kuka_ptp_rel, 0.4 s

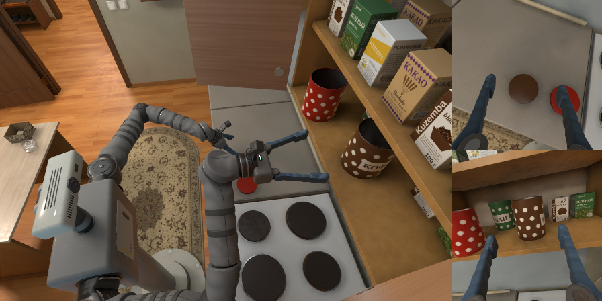R joints 108 18 -63 88 54 -104 -89, 701 -84 1523, 99 -11 0, -11 -99 0, 124. L joints 83 69 -84 112 77 -76 -104, 624 381 1006, 64 5 -77, 8 -100 0, 124. Camera 412 -389 2040, 12 59 -80, 97 -25 -4

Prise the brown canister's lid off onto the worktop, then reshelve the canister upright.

END
